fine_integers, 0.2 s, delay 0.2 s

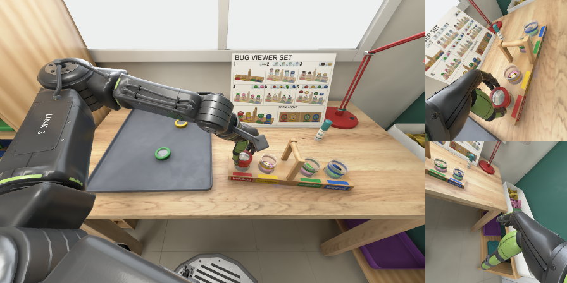R 193 -467 919, 0 0 -100, 99 -14 0, 96, tips 15 -12 123, 21 106 124, 4 106 125, -13 107 122, -28 104 102. L 424 40 819, -1 -5 -100, -89 45 -1, 48, tips 15 -13 124, 24 -76 125, 6 -76 125, -10 -43 56, -22 -42 51. Base. Head 20 45. Camera 95 26 1192, 67 24 -70, 34 -94 0
19328,-46708,91904,23737,20570,71,9600,1496,-1208,12305,2111,10569,12422,396,10635,12531,-1253,10672,12161,-2814,10438,10222,42400,4043,81873,16278,-26441,609,4832,1482,-1270,12446,2373,-7581,12539,568,-7621,12518,-997,-4293,5597,-2180,-4179,5087,0,0,0,3476,7834

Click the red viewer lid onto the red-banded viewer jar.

19367,-46710,91887,23747,20577,57,9600,1492,-1200,12307,2112,10562,12425,393,10631,12533,-1256,10665,12164,-2816,10434,10224,42353,4083,80743,16273,-26410,494,3325,1803,-5470,11249,2189,-5478,12024,567,-5707,11923,-1009,-4317,5586,-2141,-4180,5078,2,1,0,3467,7837
